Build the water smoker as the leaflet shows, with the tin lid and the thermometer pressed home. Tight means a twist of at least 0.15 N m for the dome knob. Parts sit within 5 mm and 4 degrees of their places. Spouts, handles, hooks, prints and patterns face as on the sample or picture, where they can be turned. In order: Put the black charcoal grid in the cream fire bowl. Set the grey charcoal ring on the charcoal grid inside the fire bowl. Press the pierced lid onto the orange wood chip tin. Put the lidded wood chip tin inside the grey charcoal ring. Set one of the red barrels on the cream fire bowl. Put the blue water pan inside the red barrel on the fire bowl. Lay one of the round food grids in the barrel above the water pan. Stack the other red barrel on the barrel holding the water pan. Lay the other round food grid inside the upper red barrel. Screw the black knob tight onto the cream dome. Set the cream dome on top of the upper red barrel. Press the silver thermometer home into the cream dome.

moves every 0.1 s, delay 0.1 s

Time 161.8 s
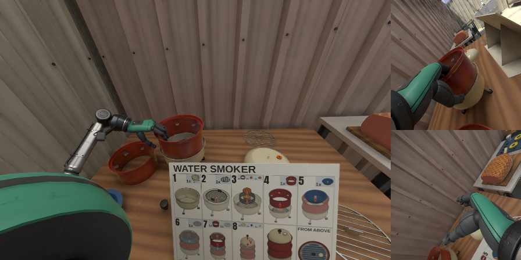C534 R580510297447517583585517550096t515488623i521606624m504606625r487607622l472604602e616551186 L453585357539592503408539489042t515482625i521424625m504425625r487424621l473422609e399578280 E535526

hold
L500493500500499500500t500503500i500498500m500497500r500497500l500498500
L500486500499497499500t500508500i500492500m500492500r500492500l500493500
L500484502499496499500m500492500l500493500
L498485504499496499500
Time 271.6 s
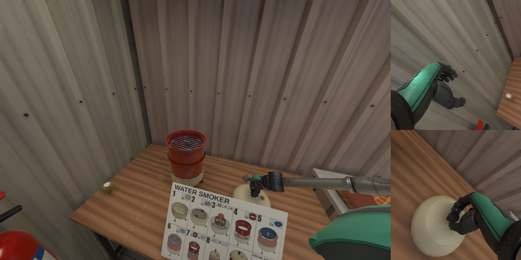C528 R581648361500600499525501597026t514526625i524567626m506567625r490541566l478539559e615545284 L376518322478592532549538422058t515490624i521417625m504417626r487416622l473414609e381544231 E477526

R499500500499548499500t503523493i498490497m500491496r500500497l501500497e482511524
R500500500499547499500t504523492i498489496m499489495l501501497
R500500500499547499500t504523492i498488496r500500497l501501497
R500500500499548499500r500500497
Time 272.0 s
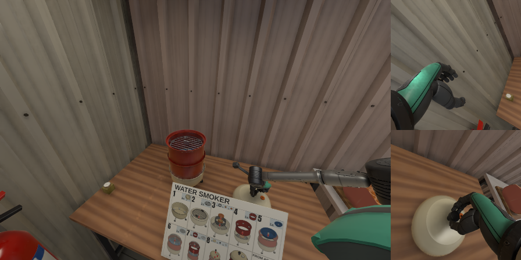C528 R581648361500600500581500558023t514529624i524566625m506567624r490540563l479539556e608550294 L376518322478592531549538422058t515490624i521417625m504417626r487416622l473414609e381544231 E477526

R500499500499548500500m500489496l500500498
R500499500499548500500r500500497l500500498e472510522
R500499499498547500500
R499499500499547500500t503522492m500490496r500501497l500501498
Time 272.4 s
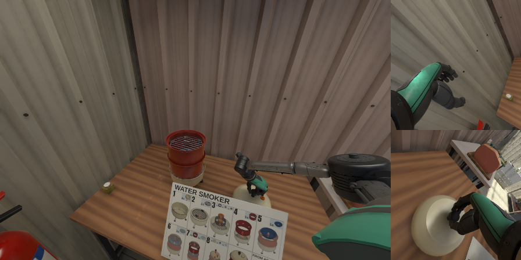C528 R581648362500600499598500481022t515529624i524566625m506567624r490540559l479540553e594556305 L376518322478592531549538422058t515490624i521417625m504417626r487416622l473414609e381544231 E477526

R499499500499547499500
R499499500499546500500t503520493i498489497r500501498l500501498
R500499500499544500500t502515496i499492498m500493498
R501499500499537500500t501505499i500497499m500497499r500500501l500500501
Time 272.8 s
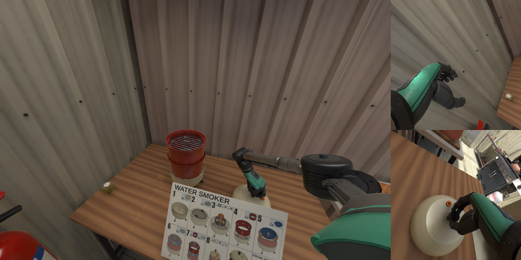C528 R581648362500600499569499428023t514529624i524566625m506567624r490541557l478541552e585561309 L376518322478592531549538421058t515490624i521417625m504417626r487416622l473414609e381544231 E477526

R500499500500525500500t500499500i500501500m500501500
R500499500500506500500t500499500i500501500m500501500
R500499500500488500500t500499500i499502500m500502500
R501499500501470500500t500498500i500502500m500502500
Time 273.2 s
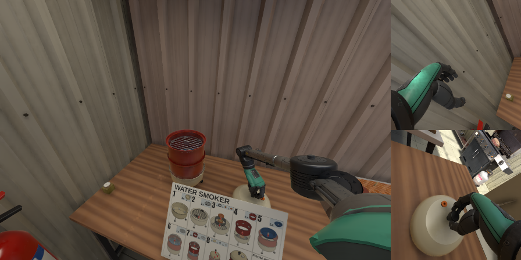C528 R581648362500600499549499413026t514527624i524568625m506569625r490541558l478541553e579563311 L376518322478592531549538421058t515490624i521417625m504417626r487416622l473414609e381544231 E477526

R501500500501458500500t500493500i500506500m500506500r500499501l500499501
R501500499501454500500t500492500i500506500m500506500r500500503l501498503
R500500499501453500500i500503500m500504500r500500504
R500500499501453500500i500501500m500501500r500500504l500500502
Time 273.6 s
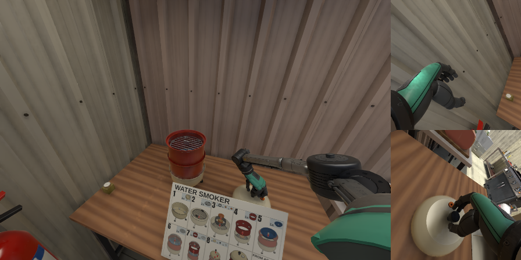C528 R581648362500600499590499457039t514521624i524574625m506575625r490541560l479539555e588559308 L376518322479592531549538421058t515490624i521417625m504417626r487416622l473414609e381544231 E477526

R500500500501454500500r500500503l500500502
R500499500500454500500t501500500l501499502
R500499500500453500500r500500502l501499503
R501500500501453501500
